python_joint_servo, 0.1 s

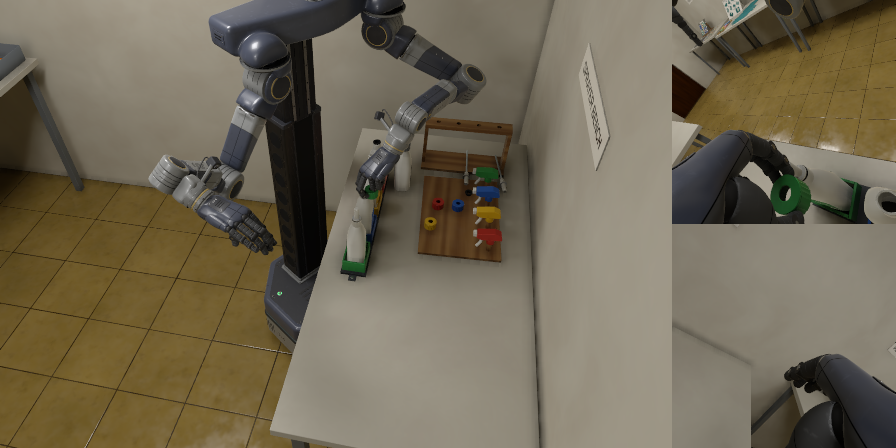R joints 87 42 -22 91 80 -99 -50, 382 -502 411, 39 14 -91, 85 31 42, 96, tips 15 -12 123, 21 106 124, 4 106 125, -13 107 122, -28 104 102. L joints 25 62 -90 104 76 -62 -22, 329 -67 273, 0 0 -100, 13 99 0, 32, tips 15 -24 124, 24 -71 125, 6 -71 125, -10 -42 56, -22 -42 51. Torso joints 701. Base. Camera 1171 -918 1331, -54 46 -71, 66 75 -3
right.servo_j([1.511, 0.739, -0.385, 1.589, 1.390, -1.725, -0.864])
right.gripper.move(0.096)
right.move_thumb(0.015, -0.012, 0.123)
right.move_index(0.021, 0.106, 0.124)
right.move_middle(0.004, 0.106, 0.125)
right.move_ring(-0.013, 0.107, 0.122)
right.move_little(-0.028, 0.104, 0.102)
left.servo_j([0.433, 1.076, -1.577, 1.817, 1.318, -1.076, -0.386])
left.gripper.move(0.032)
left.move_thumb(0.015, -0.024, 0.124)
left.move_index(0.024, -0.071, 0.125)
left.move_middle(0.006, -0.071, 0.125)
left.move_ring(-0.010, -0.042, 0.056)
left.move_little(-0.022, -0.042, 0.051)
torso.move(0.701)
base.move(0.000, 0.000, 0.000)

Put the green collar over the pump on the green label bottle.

right.servo_j([1.511, 0.740, -0.384, 1.590, 1.392, -1.726, -0.862])
left.servo_j([0.291, 1.079, -1.549, 1.793, 1.177, -1.055, -0.135])
left.gripper.move(0.018)
left.move_thumb(0.015, -0.034, 0.122)
left.move_index(0.023, -0.067, 0.125)
left.move_middle(0.006, -0.066, 0.124)
left.move_ring(-0.010, -0.041, 0.057)
left.move_little(-0.021, -0.042, 0.051)
